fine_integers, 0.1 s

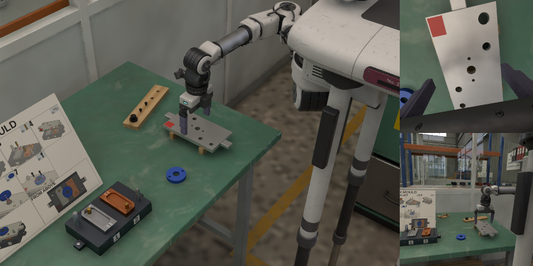R 577 97 873, 3 1 -100, 4 -100 -1, 110. Base. Camera -254 1119 1935, 48 -60 -64, -78 -62 0
57659,9684,87331,-31307,-686,-491,11000,0,0,0

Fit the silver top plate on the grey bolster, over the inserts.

57642,8634,86132,-31410,-277,-84,11000,-6,-8,0
